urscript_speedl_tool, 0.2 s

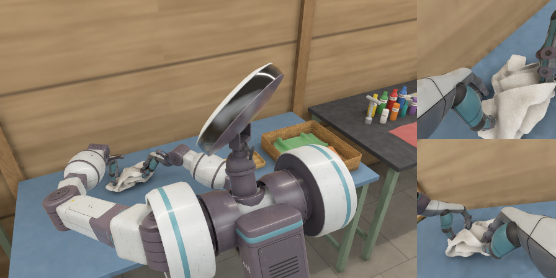R -371 1041 1304, -66 71 -24, -33 1 94, 0, tips 19 49 153, 31 61 154, 6 63 154. L -527 1074 1315, 2 100 -9, 19 -9 -98, 56, tips 21 -20 153, 30 -96 155, 5 -96 155. Base. Camera 1898, -2 55 84, 100 4 0

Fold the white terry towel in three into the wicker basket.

speedl(in_tool([0.000, 0.000, 0.000, 0.00, 0.00, 0.00]), a=5) # right
rq_move(255) # right
set_thumb([0.000, 0.000, 0.000]) # right
set_index([0.000, 0.000, 0.000]) # right
set_middle([0.000, 0.000, 0.000]) # right
speedl(in_tool([0.000, 0.002, 0.001, -0.02, -0.01, 0.00]), a=5) # left
rq_move(135) # left
set_thumb([0.000, 0.000, 0.000]) # left
set_index([0.000, 0.000, 0.000]) # left
set_middle([0.000, 0.000, 0.000]) # left
set_base([0.000, 0.000, 0.00])
